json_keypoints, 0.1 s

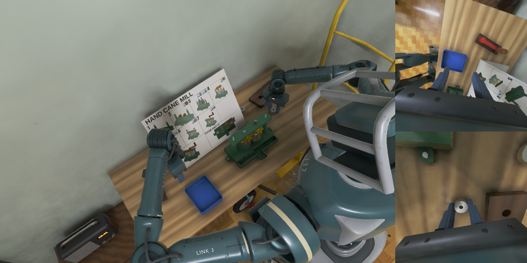R 503 -251 19, 0 -1 -100, 96 29 0, 29. L 399 330 256, 0 0 -100, 100 3 0, 52. Base. Camera -23 404 1053, 53 -23 -82, -57 -81 -14
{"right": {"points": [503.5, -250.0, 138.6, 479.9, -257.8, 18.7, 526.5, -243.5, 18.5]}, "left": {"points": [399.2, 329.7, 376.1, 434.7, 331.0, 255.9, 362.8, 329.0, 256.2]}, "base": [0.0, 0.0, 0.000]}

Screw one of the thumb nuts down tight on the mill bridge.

{"right": {"points": [501.9, -243.1, 157.5, 492.2, -247.1, 37.5, 511.1, -240.4, 37.5]}, "left": {"points": [399.1, 329.8, 376.1, 434.6, 331.1, 256.0, 362.7, 329.1, 256.2]}}
